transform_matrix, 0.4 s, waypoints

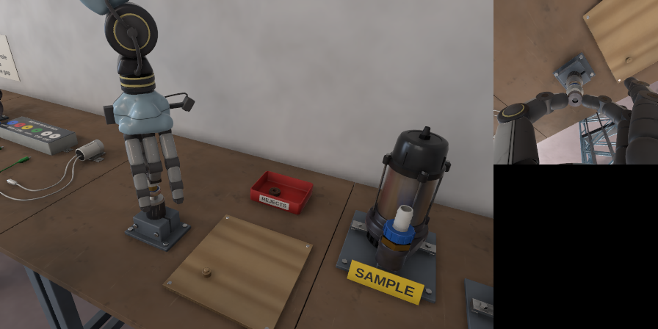R 491 -105 915, -2 -2 -100, -56 -83 3, 21, tips 0 -24 157, 30 95 176, 0 20 160, -30 94 176. Camera 83 -557 1274, 76 42 -50, 50 -87 3
matrix: 0.829 -0.558 -0.017 0.491 -0.559 -0.829 -0.020 -0.105 -0.003 0.026 -1.000 0.915; gripper: 0.021; thumb: 0.000 -0.024 0.157; index: 0.030 0.095 0.176; middle: 0.000 0.020 0.160; ring: -0.030 0.094 0.176

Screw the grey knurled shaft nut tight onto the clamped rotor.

matrix: 0.138 -0.990 -0.035 0.490 -0.990 -0.137 -0.012 -0.103 0.007 0.036 -0.999 0.915; gripper: 0.006; thumb: 0.000 -0.019 0.154; index: 0.030 0.096 0.176; middle: 0.000 0.009 0.154
